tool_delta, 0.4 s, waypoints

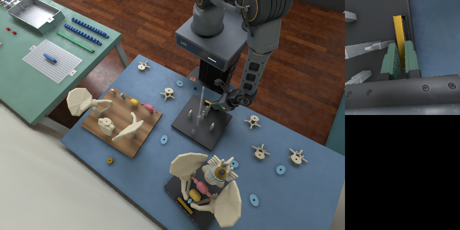R 161 802 405, -51 84 20, 57 15 81, 11. Base. Camera 868, -7 91 41, 100 7 0

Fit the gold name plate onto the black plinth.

R498502506500500500489
